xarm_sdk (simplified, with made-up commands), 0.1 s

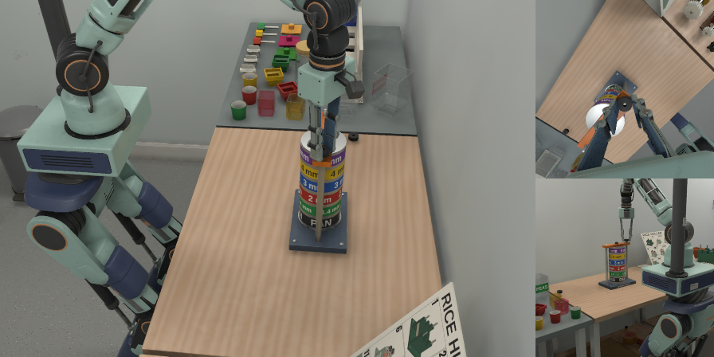R 553 -120 286, 0 0 -100, -58 -81 0, 29. Base. Camera 568 -1011 934, -11 76 -64, 99 12 -2
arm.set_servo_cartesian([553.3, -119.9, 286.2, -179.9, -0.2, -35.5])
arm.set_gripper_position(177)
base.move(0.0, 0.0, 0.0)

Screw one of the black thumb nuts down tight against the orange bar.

arm.set_servo_cartesian([553.3, -119.9, 283.2, -180.1, 0.5, -63.5])
arm.set_gripper_position(2)
